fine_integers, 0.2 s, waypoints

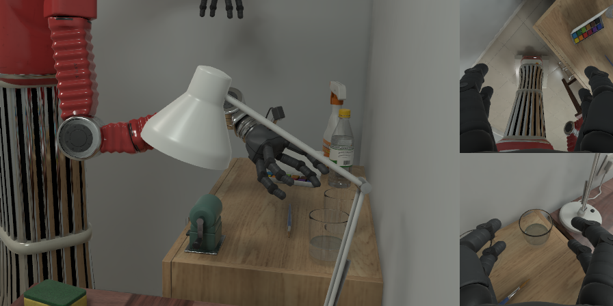R 319 -692 147, 16 -85 -50, -98 -19 0, 95, tips 18 -56 147, 18 56 146, -18 56 147, -18 -56 147. L 544 -53 458, 0 0 -100, 0 -100 0, 126, tips 18 74 147, 18 -74 147, -18 -74 147, -18 74 147. Camera -424 -1501 487, 55 79 -25, 82 -57 2
31906,-69203,14671,17509,-14551,10179,9532,1842,-5581,14687,1842,5551,14622,-1842,5557,14663,-1842,-5556,14663,54367,-5305,45837,31415,17,-28,12610,1842,7401,14657,1842,-7409,14653,-1842,-7409,14653,-1842,7409,14653

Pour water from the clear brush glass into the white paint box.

32420,-71441,13367,17524,-14502,10177,9557,1842,-5590,14686,1842,5594,14640,-1842,5586,14660,-1842,-5582,14661,54414,-5329,45871,31418,24,-20,12610,1842,7402,14657,1842,-7409,14653,-1842,-7409,14653,-1842,7410,14653
